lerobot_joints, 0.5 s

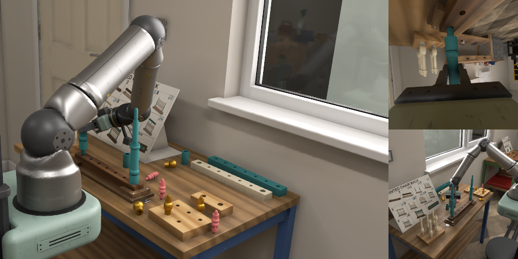R joints -6 52 29 103 58 53 39, 391 417 139, -45 79 -42, -87 -50 0, 24. Torso joints 492. Base. Camera -441 -921 657, 68 66 -31, 71 -70 7
{"j1.pos": -6.2, "j2.pos": 52.1, "j3.pos": 28.9, "j4.pos": 103.5, "j5.pos": 58.3, "j6.pos": 52.6, "j7.pos": 39.1, "grip.pos": 22, "t1.pos": 491.6, "forward.pos": 0.0, "left.pos": 0.0, "turn_left.pos": 0.0}

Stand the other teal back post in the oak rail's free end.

{"j1.pos": -6.3, "j2.pos": 53.6, "j3.pos": 28.7, "j4.pos": 103.1, "j5.pos": 58.3, "j6.pos": 52.0, "j7.pos": 38.0, "grip.pos": 0, "t1.pos": 491.6, "forward.pos": 0.0, "left.pos": -0.2, "turn_left.pos": 0.0}
